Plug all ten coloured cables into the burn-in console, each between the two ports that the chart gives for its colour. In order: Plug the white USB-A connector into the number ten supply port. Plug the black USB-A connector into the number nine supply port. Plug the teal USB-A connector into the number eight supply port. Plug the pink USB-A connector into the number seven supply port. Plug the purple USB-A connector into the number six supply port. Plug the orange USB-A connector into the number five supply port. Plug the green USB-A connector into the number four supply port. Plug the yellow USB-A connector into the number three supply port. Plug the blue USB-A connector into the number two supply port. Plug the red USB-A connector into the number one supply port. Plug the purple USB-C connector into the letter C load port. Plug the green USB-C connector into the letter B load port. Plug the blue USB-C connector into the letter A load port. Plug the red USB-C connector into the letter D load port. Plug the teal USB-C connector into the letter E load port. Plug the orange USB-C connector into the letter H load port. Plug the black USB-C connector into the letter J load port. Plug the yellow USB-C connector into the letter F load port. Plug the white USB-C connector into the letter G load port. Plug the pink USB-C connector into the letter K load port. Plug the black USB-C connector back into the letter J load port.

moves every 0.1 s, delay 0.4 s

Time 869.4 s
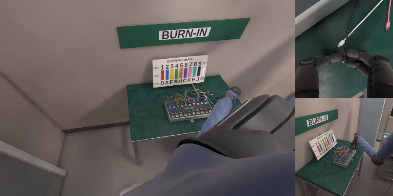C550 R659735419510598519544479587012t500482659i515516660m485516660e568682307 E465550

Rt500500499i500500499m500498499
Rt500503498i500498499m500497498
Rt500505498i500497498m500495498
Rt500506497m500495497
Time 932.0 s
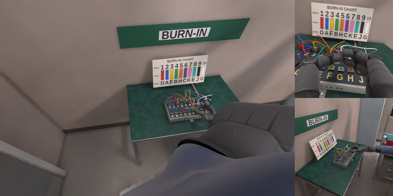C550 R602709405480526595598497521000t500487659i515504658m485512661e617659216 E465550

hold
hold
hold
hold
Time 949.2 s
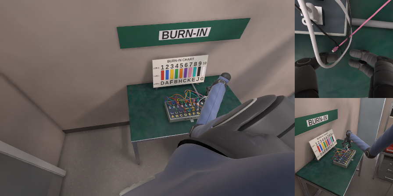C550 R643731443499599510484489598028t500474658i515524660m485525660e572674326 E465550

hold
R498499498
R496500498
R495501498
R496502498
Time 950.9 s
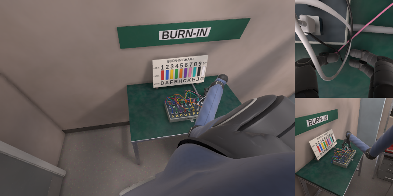C550 R640734443499599510484490598028t500474658i515524660m485525660e571674325 E465550

hold
R500499498
R502499498
R503499498
R505499498
R506499497
R507499497t500498501
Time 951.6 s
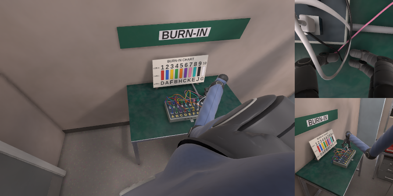C550 R641734443499599510484490598028t500475659i515524660m485525660e571674325 E465550

R507499497
R508498498
R509498498
R509498498
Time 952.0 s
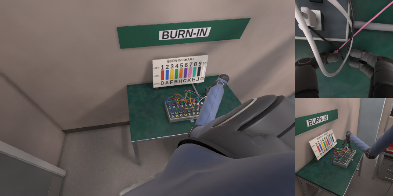C550 R643734442498599510484490598028t500475659i515524660m485525660e572674325 E465550

R509498498500500500500t500501499
R509499498
R508499498
R508500497
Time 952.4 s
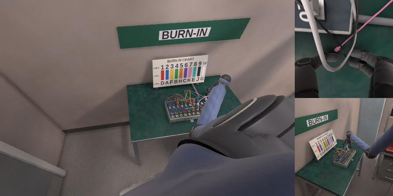C550 R646734442498599510484490598029t500473659i515524660m485525660e573673326 E465550

R509499497
R509499496
R508499496
R507499496
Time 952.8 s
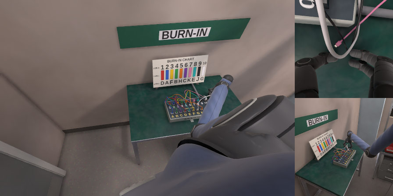C550 R650734442498599510484490598028t500474659i515524660m485525660e575672327 E465550

R506499496
R505499496
R504499497
hold
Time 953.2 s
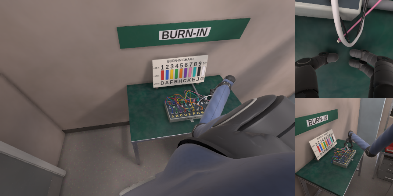C550 R654735440498599510484490598028t500474659i515524660m485525660e577672327 E465550

R501499498
hold
hold
R499498498500500501500t500501501i500498500m500498500
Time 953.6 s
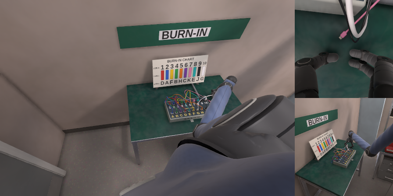C550 R656735440498599510484490598028t500474658i515524660m485525660e578672327 E465550

R498497497501501502500t500504501i500495500m500495500
R497496496502503503500
R495494495502505505500t500503499i500497499m500497499
R492493494503506506500t500507496i500494497m500494497
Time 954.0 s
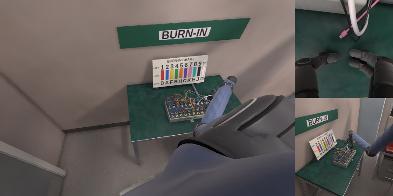C550 R656735439498599510485490598027t500475658i515524660m485524660e578672328 E465550

R491493493503507507500t500511494i500491496m500492496
R489496492502508508500t500499501i500501501m500500501
R490495494502507508500
R490497493503507507500
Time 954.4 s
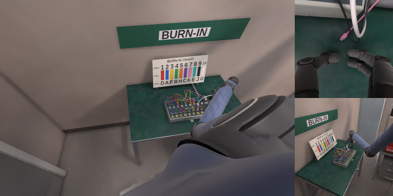C550 R654734438492599514492485599017t500480658i515519659m485519659e573672329 E465550

R489497493503507507500i500502501
R488497494502506506500
R488497496502505506500
R488499497502505506500
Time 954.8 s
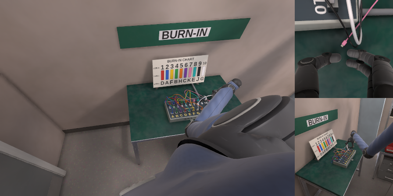C550 R649732435482596520505481598017t500480658i515519660m485519660e565672332 E465550

R488499500501505505500
R489499503501504504500
R491500504501502502500
R492500504
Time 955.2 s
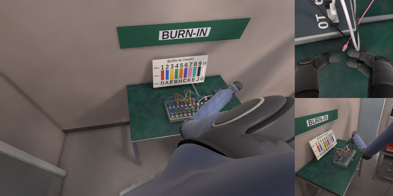C550 R644732434475594525515478596018t500479659i515519660m485519660e558672334 E465550

R494500503
R495500502
hold
hold
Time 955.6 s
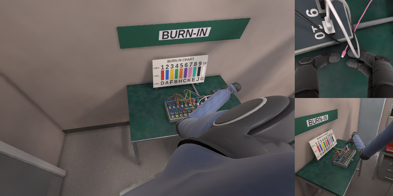C550 R640733436473592527519478596018t500479659i515519660m485519660e555671336 E465550

hold
R499499499
R499500499
R499501499500501500500
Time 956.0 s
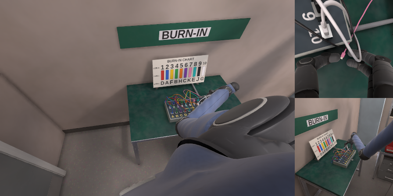C550 R639733437473592527519478596018t500479659i515519660m485519660e554671336 E465550

R499502500
hold
R500498499
hold
